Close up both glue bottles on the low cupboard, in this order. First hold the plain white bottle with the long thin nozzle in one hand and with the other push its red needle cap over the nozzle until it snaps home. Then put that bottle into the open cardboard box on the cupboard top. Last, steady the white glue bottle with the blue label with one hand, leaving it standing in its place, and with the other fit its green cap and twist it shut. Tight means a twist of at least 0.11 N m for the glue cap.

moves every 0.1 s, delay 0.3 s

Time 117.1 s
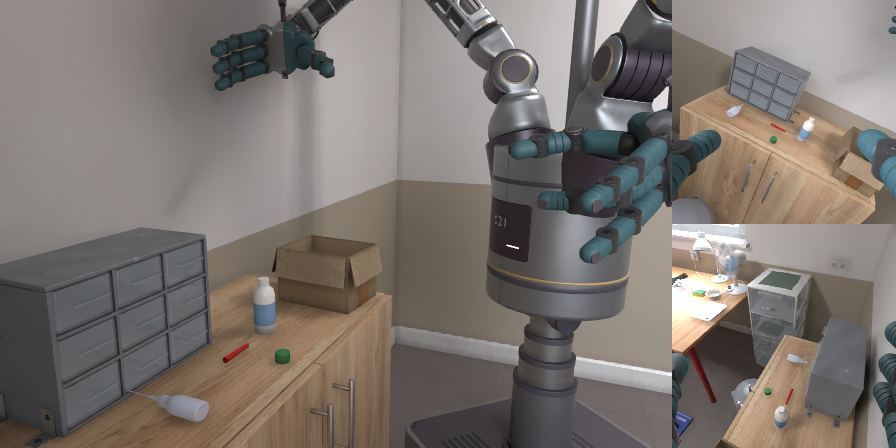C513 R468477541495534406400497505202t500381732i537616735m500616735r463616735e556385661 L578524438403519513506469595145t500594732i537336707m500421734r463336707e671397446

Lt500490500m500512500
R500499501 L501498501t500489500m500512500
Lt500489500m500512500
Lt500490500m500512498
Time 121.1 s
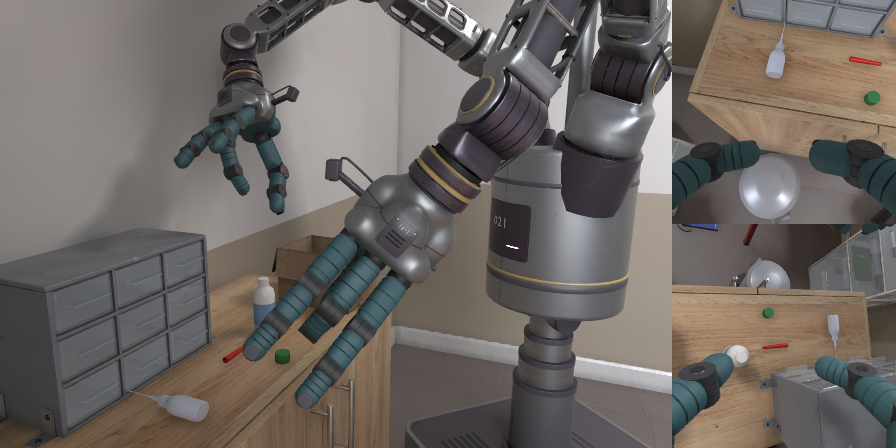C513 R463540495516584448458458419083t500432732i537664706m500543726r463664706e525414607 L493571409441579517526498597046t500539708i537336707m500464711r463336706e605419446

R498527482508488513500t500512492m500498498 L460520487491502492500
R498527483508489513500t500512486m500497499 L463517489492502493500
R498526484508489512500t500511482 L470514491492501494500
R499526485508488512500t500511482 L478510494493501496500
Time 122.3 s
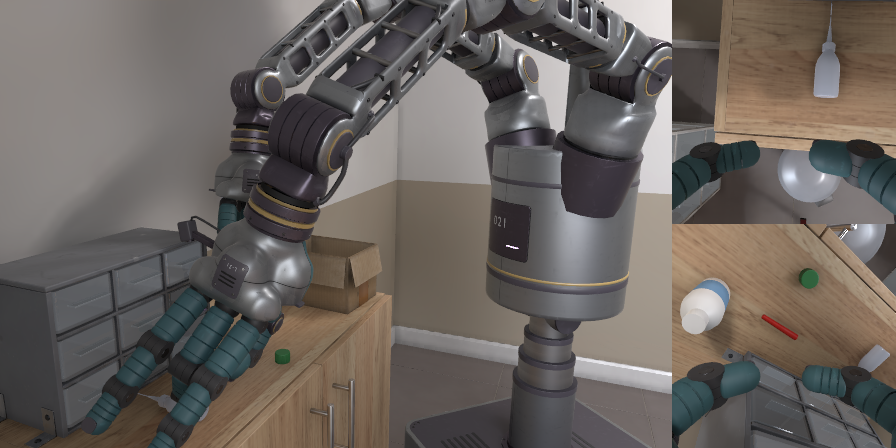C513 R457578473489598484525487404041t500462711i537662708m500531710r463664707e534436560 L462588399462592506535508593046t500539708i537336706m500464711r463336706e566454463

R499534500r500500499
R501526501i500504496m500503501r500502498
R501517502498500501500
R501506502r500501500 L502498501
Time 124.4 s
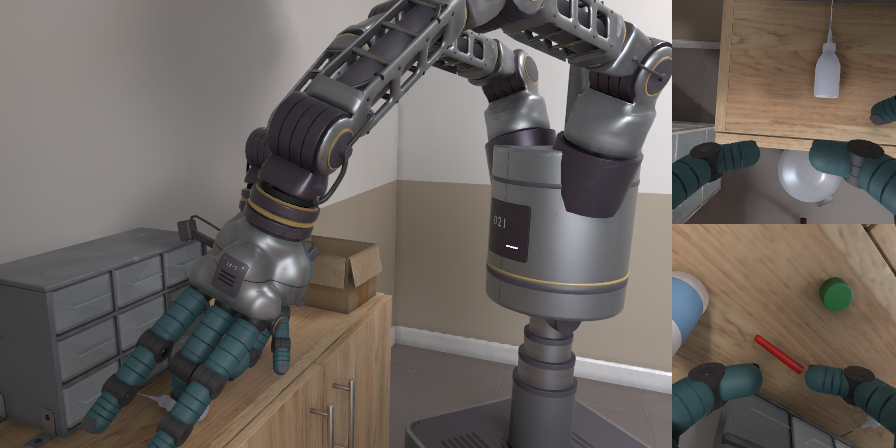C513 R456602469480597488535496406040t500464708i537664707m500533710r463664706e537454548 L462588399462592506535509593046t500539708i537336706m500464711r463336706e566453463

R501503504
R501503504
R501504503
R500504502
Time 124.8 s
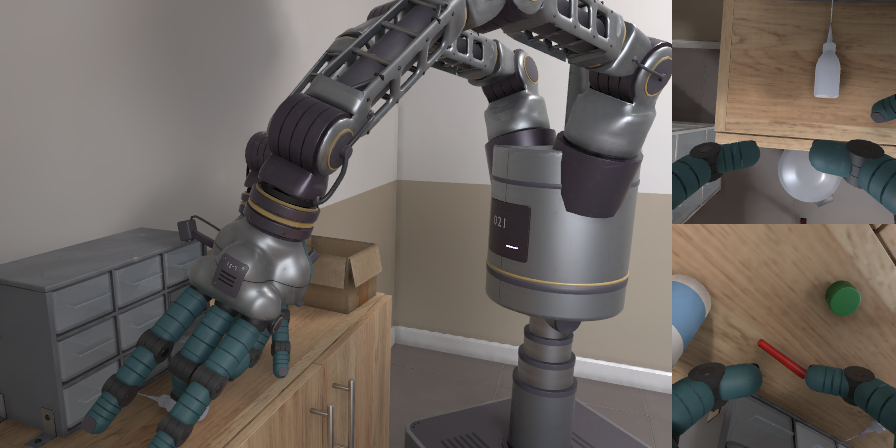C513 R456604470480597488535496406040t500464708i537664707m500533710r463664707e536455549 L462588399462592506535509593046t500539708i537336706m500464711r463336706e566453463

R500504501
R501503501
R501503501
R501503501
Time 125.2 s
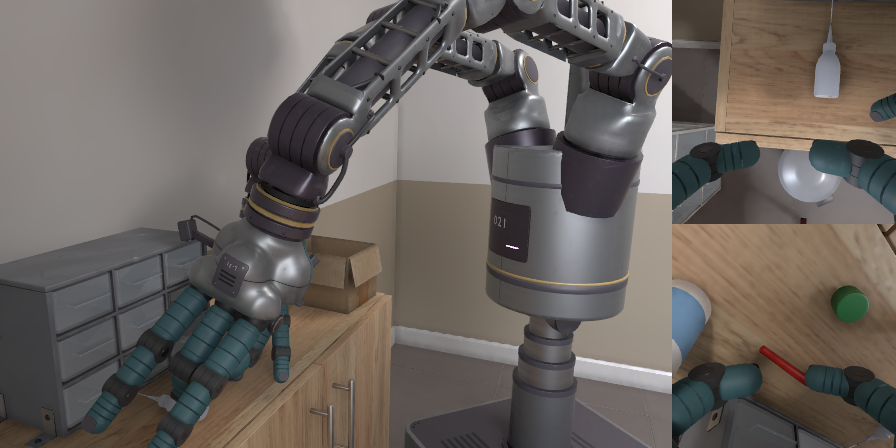C513 R456607471480597488535496406040t500464708i537664707m500533710r463664707e536457549 L462588399462592506535509593046t500539708i537336706m500464711r463336706e566453463

R501504502
R501504501
R501504501
R501497501
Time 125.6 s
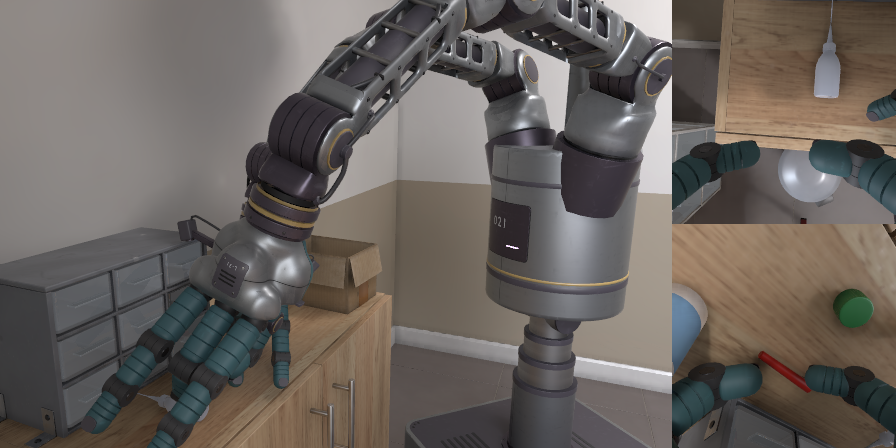C513 R456609471480597488535496406040t500464708i537664707m500533710r463664707e536459548 L462588399462592506535509593046t500539708i537336706m500464711r463336706e566453463

hold
hold
hold
hold
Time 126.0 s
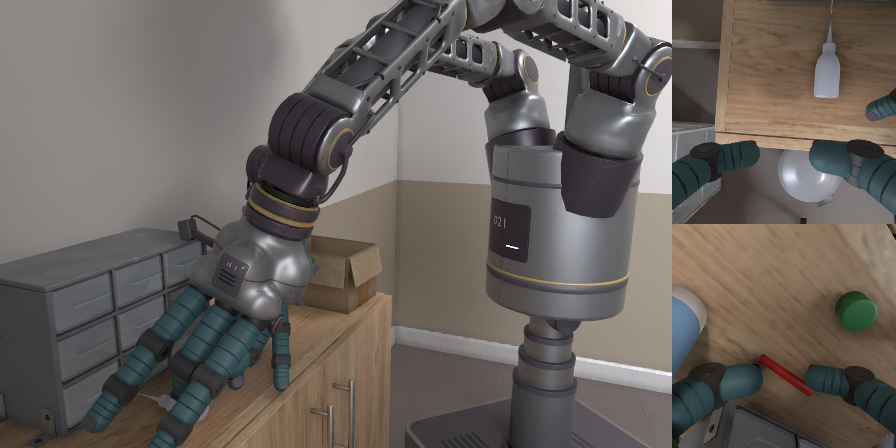C513 R456610471480597488535496406040t500465708i537664707m500533710r463664707e536460548 L462588399462592506535509593046t500539708i537336706m500464711r463336706e566453463

hold
Rt500503500m500497500
Rt500505500m500495500
Rt500505500
Rt500504500m500495500
Rt500503500m500495500
Rt500503500m500495500
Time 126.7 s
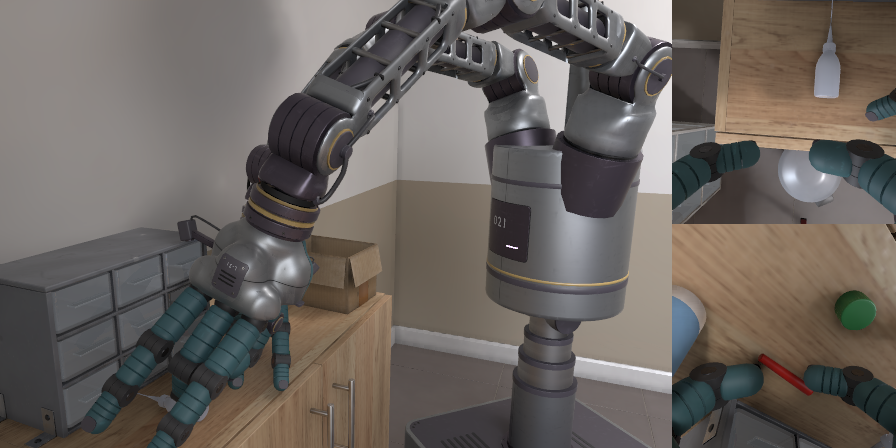C513 R456610471480597488535495406036t500466708i537664707m500530710r463664707e536459548 L462588399462592506535509593046t500539708i537336706m500464711r463336706e566453463

Rt500503499m500495500
Rt500504499m500495500
Rt500504499m500495500
Rt500504500m500495500
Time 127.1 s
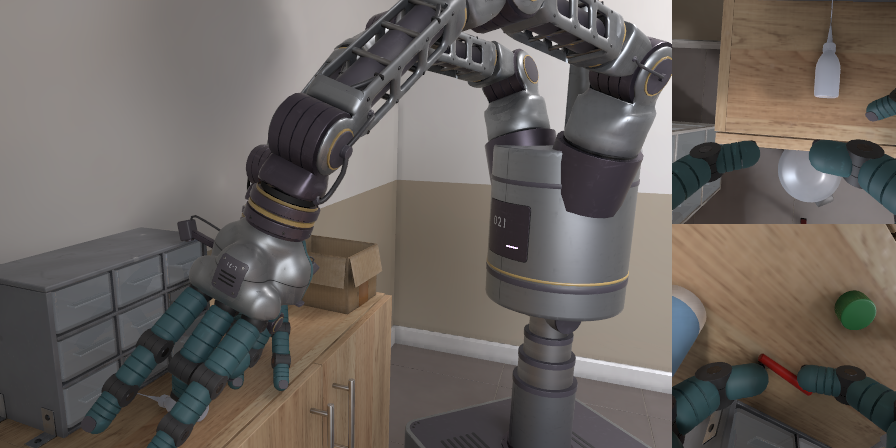C513 R456610471480597488535495406026t500470708i537664707m500524710r463664707e536459548 L462588399462592506535509593046t500539708i537336706m500464711r463336706e566453463

Rt500504500m500495500
Rt500504500m500495500
Rt500504500m500495500
Rt500504500m500495500
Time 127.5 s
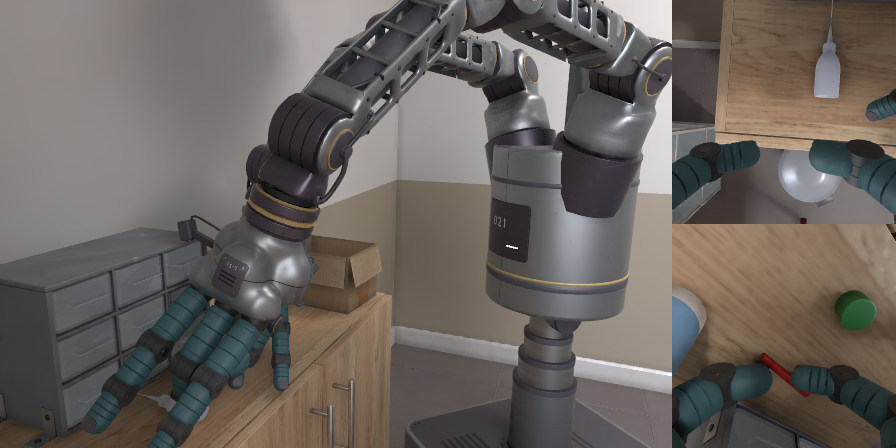C513 R456610471480597488535495406016t500474708i537664707m500519710r463664707e536459548 L462588399462592506535509593046t500539708i537336706m500464711r463336706e566453463

Rt500505500m500495500
Rt500505500m500496500
Rt500505499
Rt500500499m500499500
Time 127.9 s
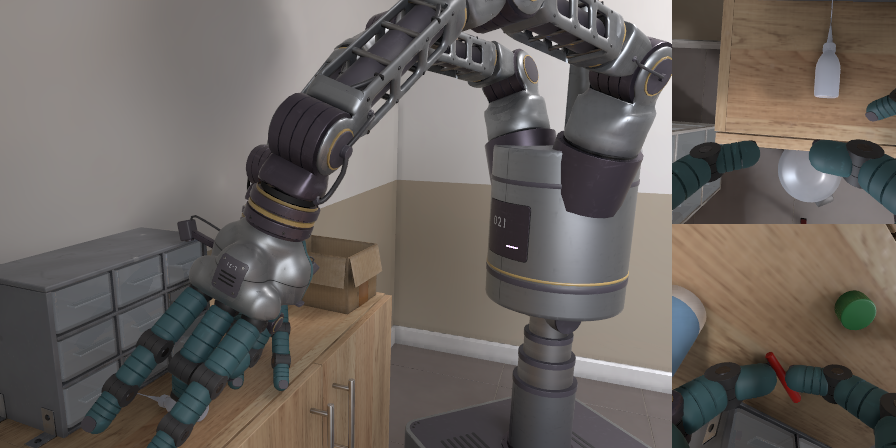C513 R456610471480597488535495406006t500478708i537664707m500513710r463664707e536459548 L462588399462592506535509593046t500539708i537336706m500464711r463336706e566453463

Rt500501499i500497503m500496498r500498502
Rt500502498i500490508m500495497r500492507
Ri500490508m500495497r500489510
Rt500503498i500490508r500488510
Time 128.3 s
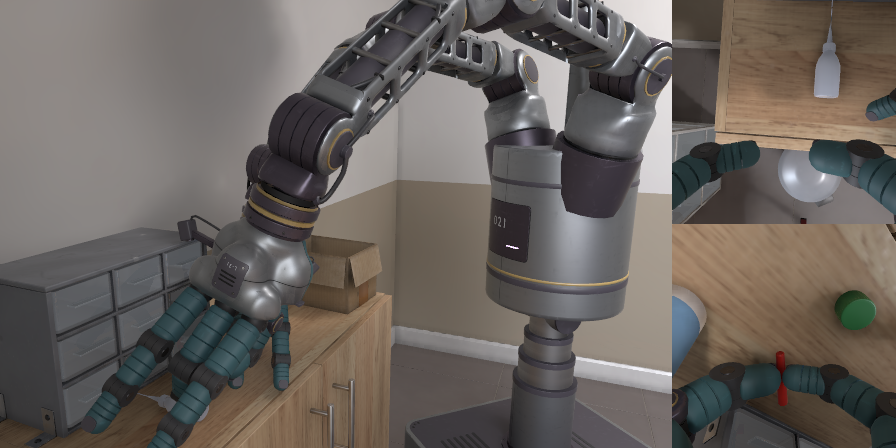C513 R456610471480597488535495406001t500482708i537664707m500511711r463664707e536459548 L462588399462592506535509593046t500539708i537336706m500464711r463336706e566453463

Ri500490507r500491507
Ri500490507r500493505
Ri500490507
R501498502i500489507r500496503 L501498502
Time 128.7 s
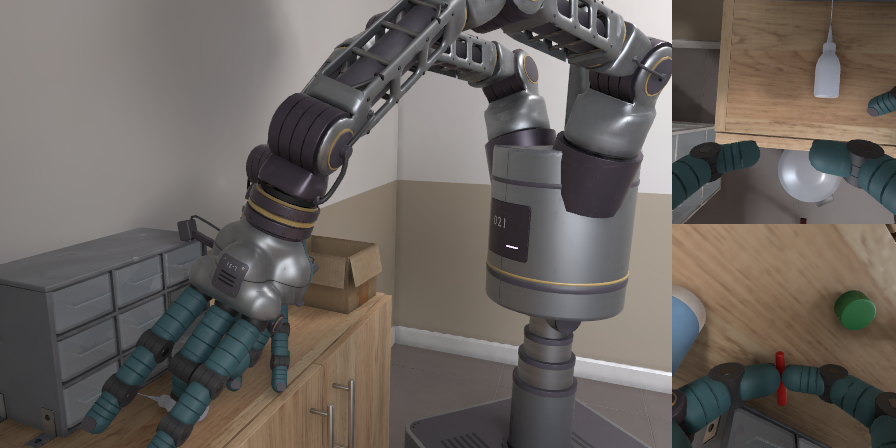C513 R456610471480597488535495406001t500481708i537655714m500510711r463655715e536459548 L462588399462592506535509593046t500539708i537336706m500464711r463336706e566453463

R501489501i500489507r500495503 L499499505
R500478501i500489507 L496499508
R500465500502499501500i500490506m500494497r500499501 L494500511
R502457499503498501500i500492505r500497502 L494500512
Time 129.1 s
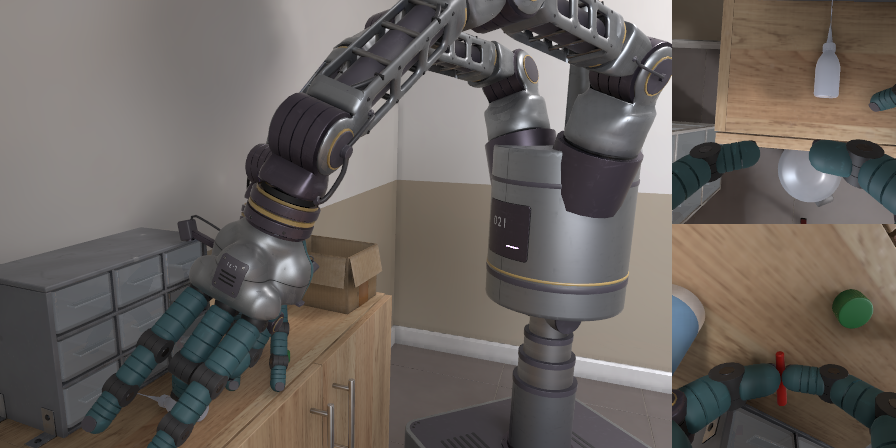C513 R456609471481597487535494406001t500481708i537649718m500510711r463647720e535459549 L462588399462592506535509593046t500539708i537336706m500464711r463336706e566453463

R507452501505495501500 L493502513
R513453505508491500500r500501499 L492502514
R516457508510488501500 L491502516
R517464511511486501500 L489501517
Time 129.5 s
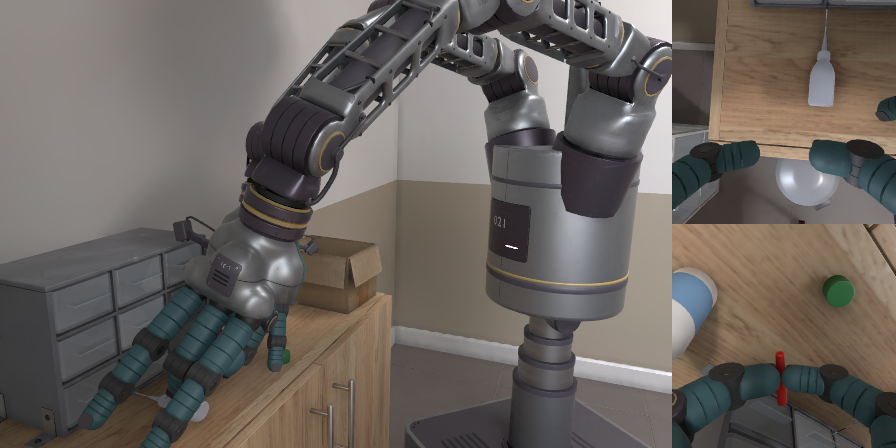C513 R456597470480597488536496407001t500481708i537636726m500510711r463645722e537450549 L459589402462592506535508593046t500539708i537336706m500464711r463336706e565454465

R517467515511486501500 L489502517
R515468518512486501500 L489504517
R513468523512487501500 L491505516
R512467525512487501500 L492507514
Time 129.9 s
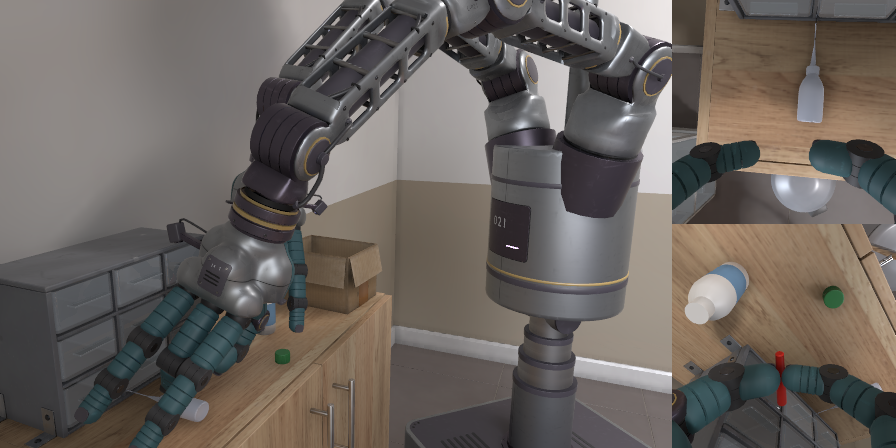C513 R462580473479598496552508415001t500481708i537633728m500510711r463640725e543436550 L455591408462592506535508593046t500539708i537336706m500464711r463336706e562455468

R511465529512487500500 L494508509
R511464529511487500500 L496509507
R509467528510489501500 L498509505
R508471526509491501500 L499507505
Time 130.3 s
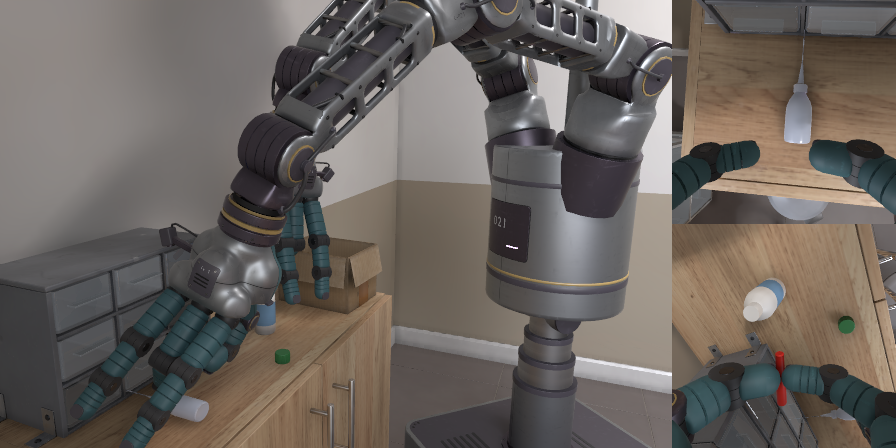C513 R467567482476597507568522430001t500481708i537633728m500510711r463641725e549423551 L451594414463593506535508593046t500539708i537336706m500464711r463336706e559458472

R507477520508493500500 L499505504
R505482515506495499500e504497499 L499504503
R503490509 L499502502
hold
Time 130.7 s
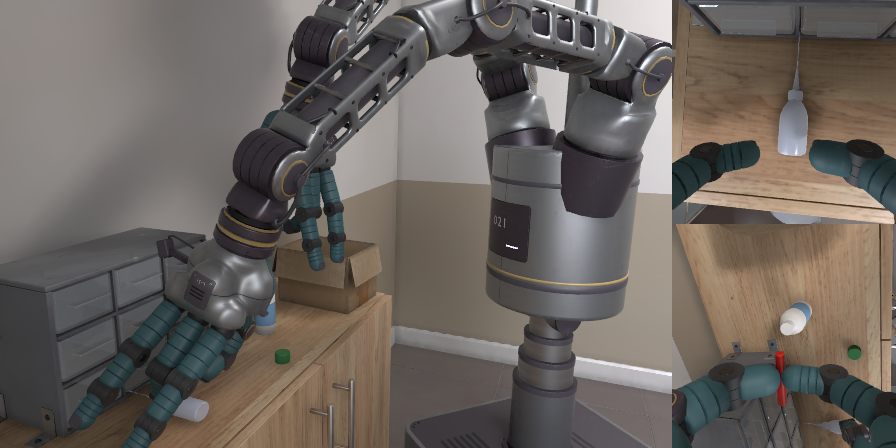C513 R471553493472595514578531446001t500481708i537633728m500510711r463641725e554411556 L449599416463593506535508593046t500539708i537336706m500464711r463336706e558462472

R500499502501501500500
L501497502
hold
hold
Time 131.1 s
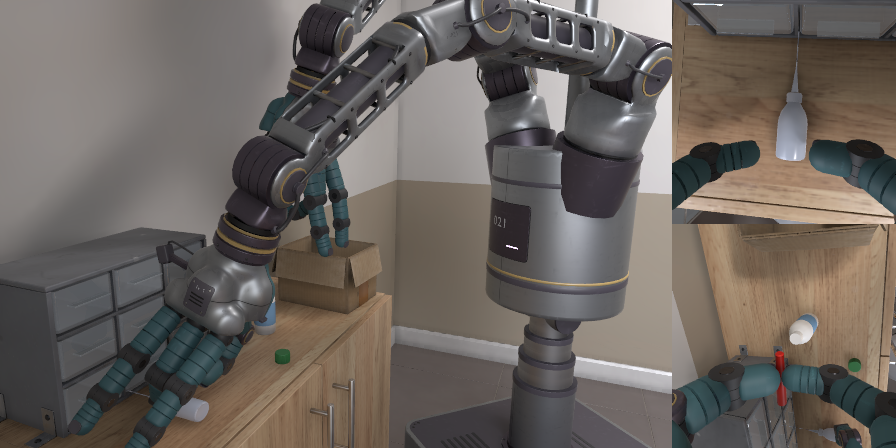C513 R473549497472594518581533452001t500481708i537633728m500510711r463641725e556407558 L448600417462592506535508593046t500539708i537336706m500464711r463336706e558463472

R500498502
hold
hold
R501498502
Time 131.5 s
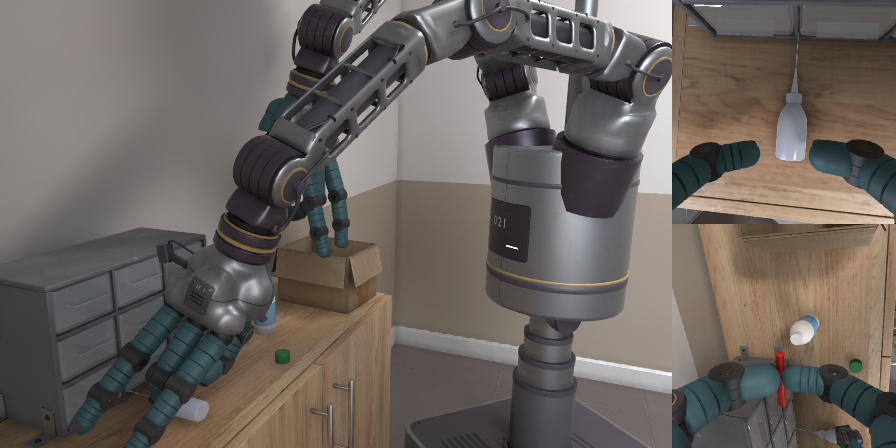C513 R472549497472594518581533452001t500481708i537633728m500510711r463641725e556408557 L448600417462592506535509593046t500539708i537336706m500464711r463336706e558463472

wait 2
L502499501
L502501502
L502503502
L501503502
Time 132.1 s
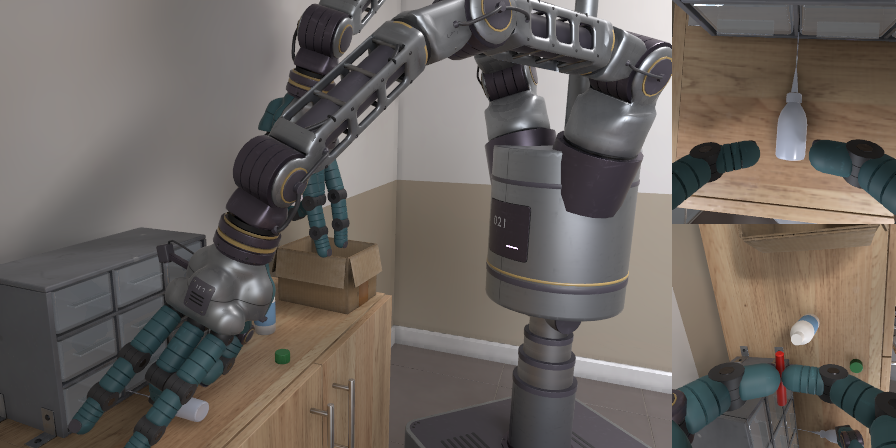C513 R472549497472594518581533452001t500481708i537633728m500510711r463641725e556408557 L448600417462592506535509593046t500539708i537336706m500464711r463336706e558463472

L501503501
L501503501
L501503501
L501504501
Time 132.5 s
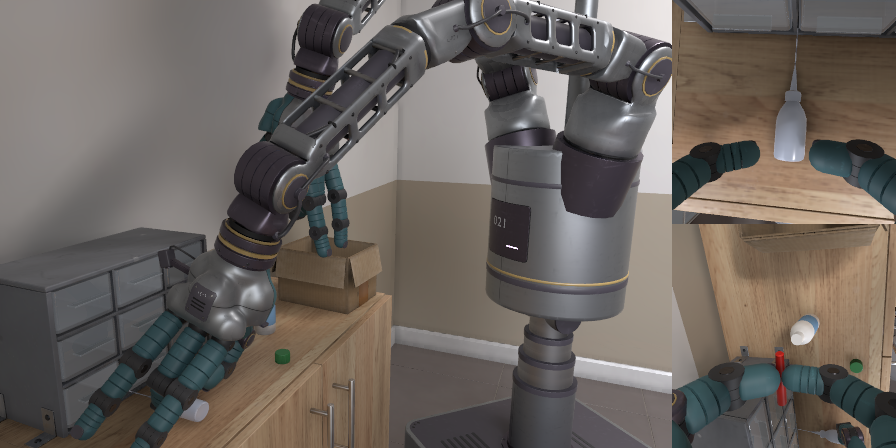C513 R472549497472594518581533452001t500481708i537633728m500510711r463641725e556408557 L448603417462592506535509593046t500539708i537336706m500464711r463336706e558464472

L501504502
L501504502
L501503501
L502503500
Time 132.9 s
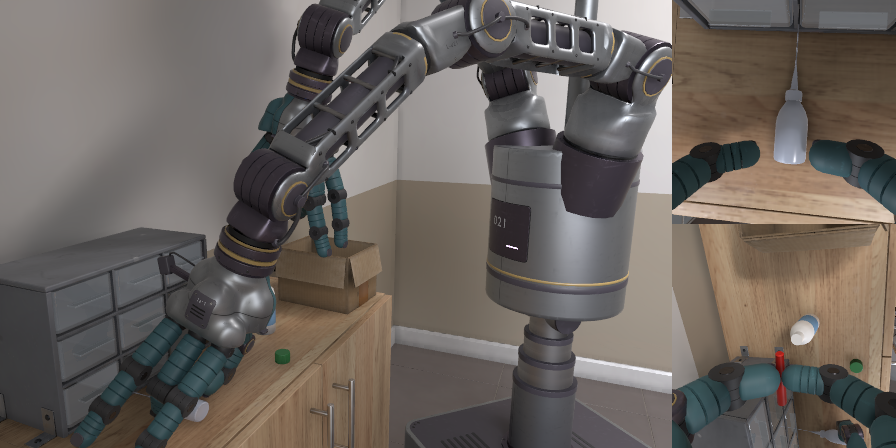C513 R472549497472594518581533452001t500481708i537633728m500510711r463641725e556408557 L448605417462592506535508593046t500539708i537336706m500464711r463336706e558467472

L501503501
L501503501
Rt500503499m500494496 L501503501
L502504501
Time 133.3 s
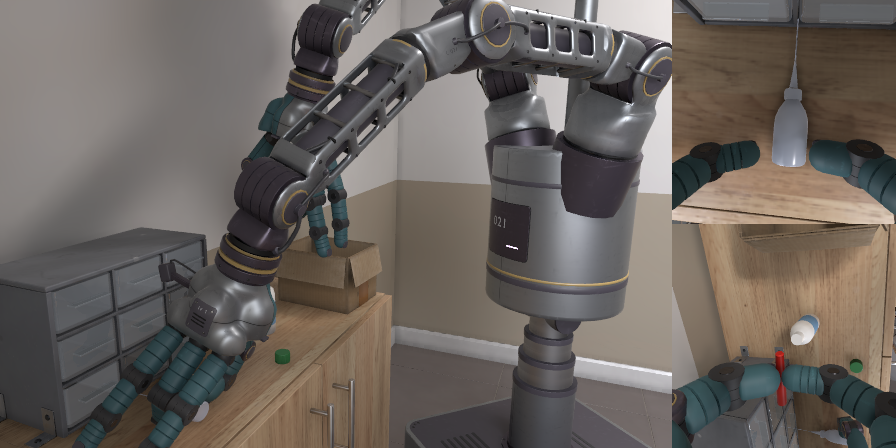C513 R472549497472594518581533452001t500481708i537633728m500510711r463641725e556408557 L448608417462592506535508593046t500539708i537336706m500464711r463336706e558469472

L502504502
L501503502
L501497501t500500501
hold
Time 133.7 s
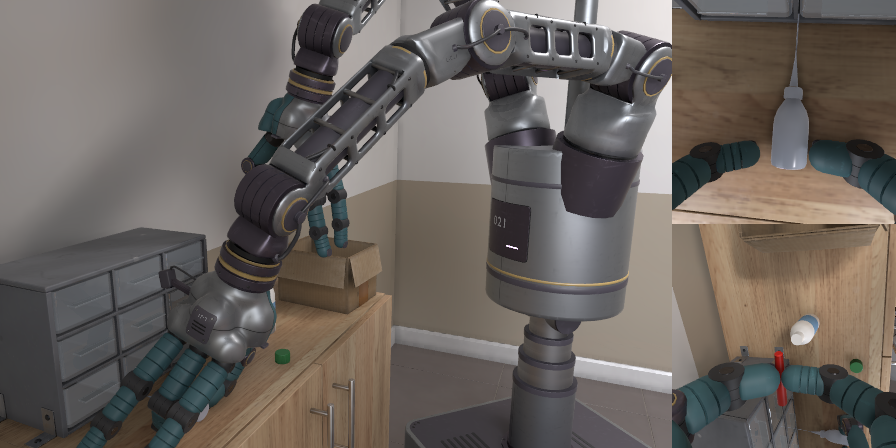C513 R472549497472594518581533452001t500481709i537633728m500510710r463641725e556408557 L448610417462592506535508593046t500538707i537336706m500464711r463336706e558471471

hold
hold
hold
Lt500500501
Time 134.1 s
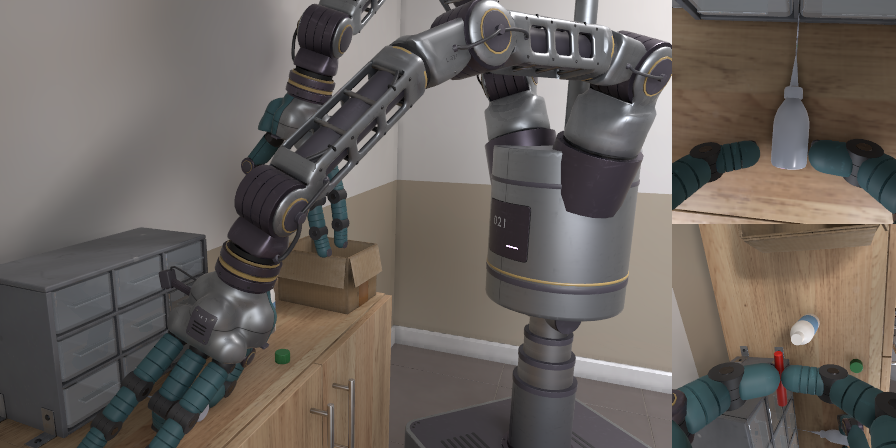C513 R472549497472594518581533452001t500481709i537633728m500510710r463641725e556408557 L448610417462592506535508593046t500538707i537336706m500464711r463336706e558471471

Lt500495501m500505500
Lt500495500
Lt500495500m500505500
Lt500496500m500505500
Lm500505500
Lt500497500m500505500
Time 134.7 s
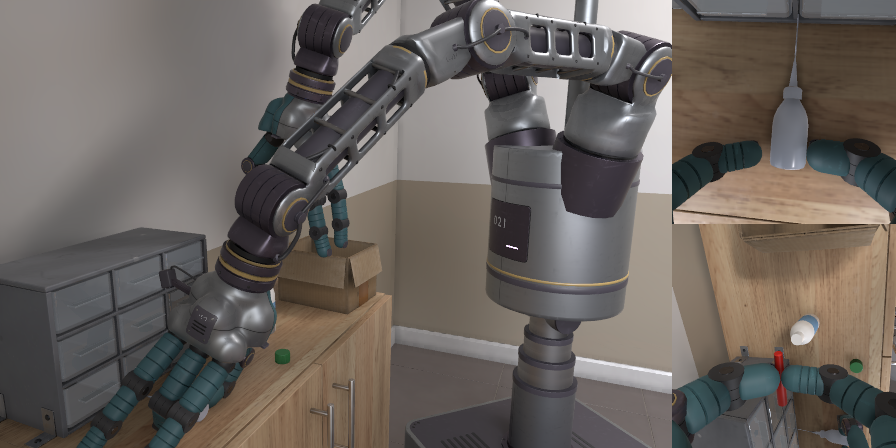C513 R472549497472594518581533452001t500481709i537633728m500510710r463641725e556408557 L448610417462592506535508593040t500535708i537336706m500468711r463336706e558471471

Lt500501499m500501499
Lt500500499i500505505m500503498r500505505
Li500510508r500510508
Lt500498499i500510508m500503499r500510508
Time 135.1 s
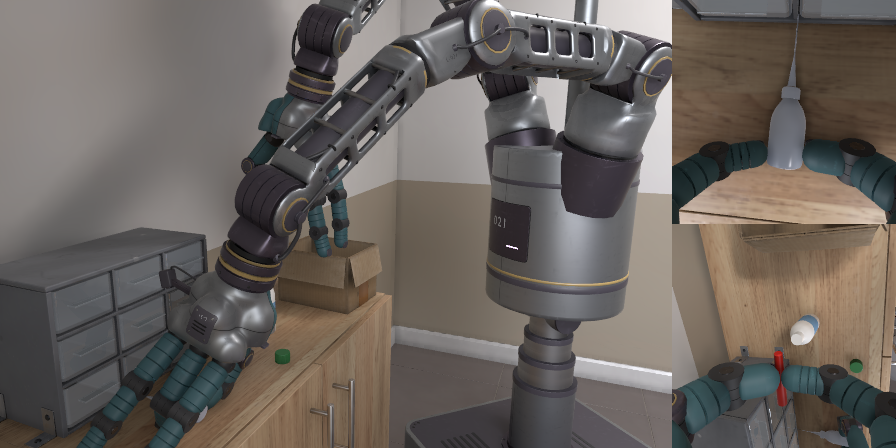C513 R472549497472594518581533452001t500481709i537633728m500510710r463641725e556408557 L448610417462592506535508593032t500532708i537336706m500472711r463336706e558471471

Li500508506r500508506
Li500509507r500509507
Li500508506r500509506
hold
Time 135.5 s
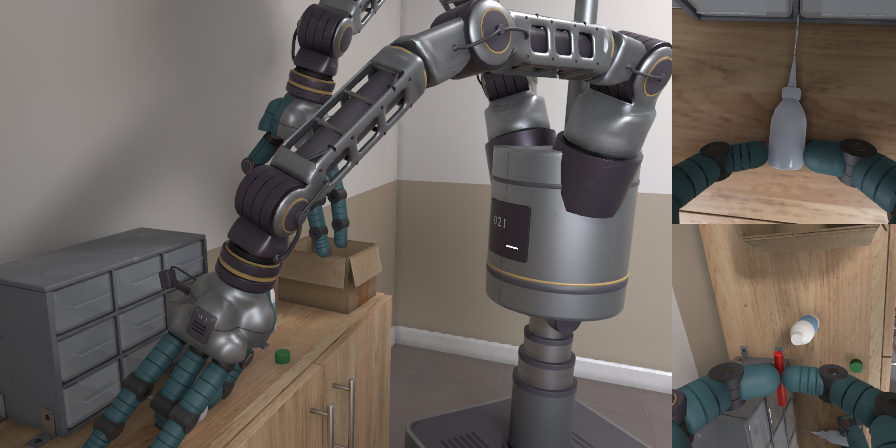C513 R472549497472594518581533452001t500481709i537633728m500510710r463641725e556408557 L448610417462592506535508593032t500533708i537346715m500473710r463345714e558471471

L501498502500500500500
Li500503502m500503499r500505504
Lt500498499i500505503r500507505
R501498502501499500500 L506496500t500497499i500506503m500504499r500509506
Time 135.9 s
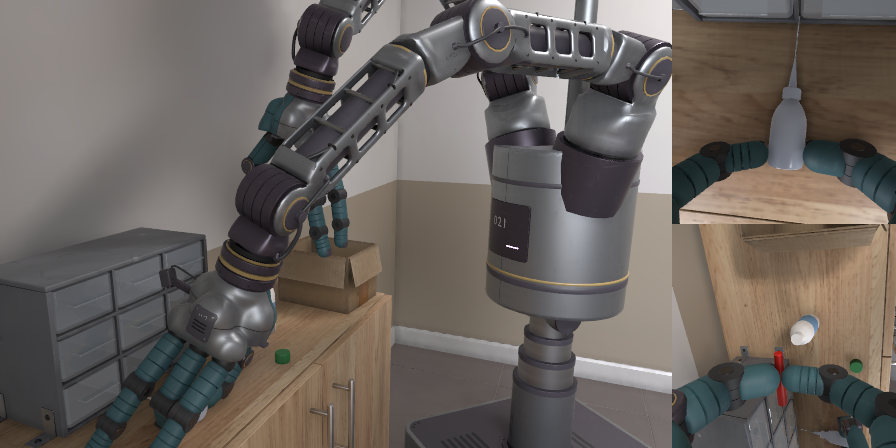C513 R472549497472594518581533452001t500481709i537633728m500510710r463641725e556408557 L448610417462592505535509593032t500533707i537353720m500473710r463351718e558470471

R502496503503496500500 L513491497i500506503r500509506
R503495503505493501500 L519481495i500506503r500509506
R504494504507490502500 L519468495502500501500i500505503r500508504
R504493505508488502500 L518463501502502503500
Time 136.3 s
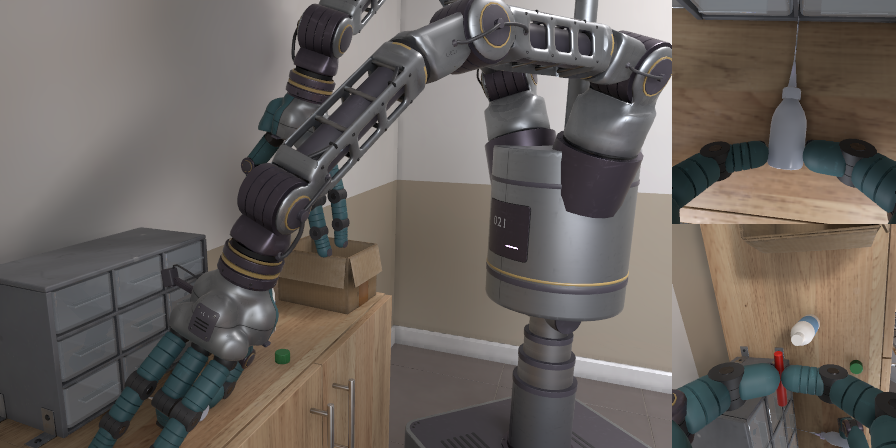C513 R472549498472594519582534453001t500481709i537633728m500510710r463641725e556408557 L450609416462592504535510593031t500533707i537359724m500473710r463355721e558469472

R504492506509487502500 L520470509503506508500
R504492507510486502500 L522481517505509512500
R504493506510486501500 L522488519506510514500i500501501r500501501
R504493505510486501500 L520490521507511514500
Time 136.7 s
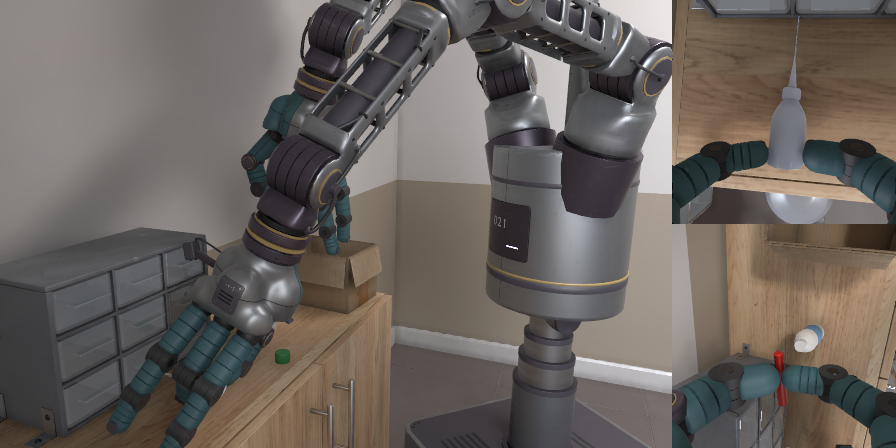C513 R473547499467591524587539470001t500481709i537633728m500510710r463641725e559407555 L457598416458590506536511593031t500532707i537364727m500473711r463365727e563453468

R503493506510487502500 L519491522507511515500
R504493507510487502500 L518492524507511515500
R505493506510487502500 L517492525507510515500
R505492507510486502500 L516493527507510516500e540530466
